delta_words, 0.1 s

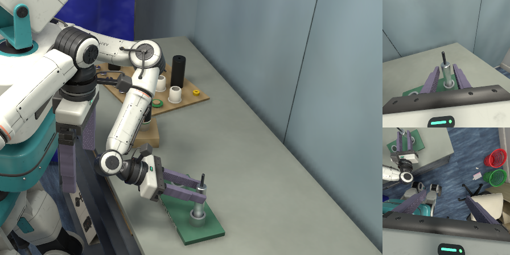R -156 713 883, 0 100 0, -12 0 -99, 128. L 114 978 1133, 92 38 12, 13 0 -99, 44. Base. Camera 1864, 5 56 82, 100 -10 0

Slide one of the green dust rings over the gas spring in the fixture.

R right 0 L up 48 away 2 tipleft 1 B500500500
